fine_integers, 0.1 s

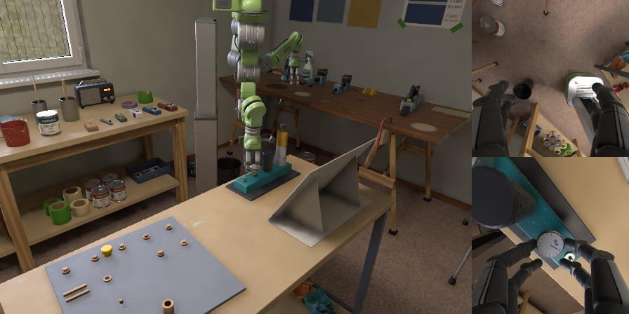R 81 -484 95, 0 0 -100, 4 -100 0, 39, tips 18 -27 147, 18 28 147, -18 22 146, -18 -22 146. L 415 457 233, 0 0 -100, 0 -100 0, 126, tips 18 74 147, 18 -74 147, -18 -74 147, -18 74 147. Base. Camera -43 -1734 751, 4 90 -44, 100 -4 2
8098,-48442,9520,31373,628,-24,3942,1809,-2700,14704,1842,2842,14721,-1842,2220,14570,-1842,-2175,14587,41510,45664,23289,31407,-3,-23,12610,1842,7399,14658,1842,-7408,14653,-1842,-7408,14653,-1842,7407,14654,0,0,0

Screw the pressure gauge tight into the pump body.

8242,-47809,9513,31004,-4829,-46,2405,1809,-2000,14504,1842,1842,14521,-1842,1920,14470,-1842,-1875,14487,41550,45649,23277,31415,-2,-28,12610,1842,7401,14657,1842,-7409,14653,-1842,-7409,14653,-1842,7408,14653,-6,-5,2
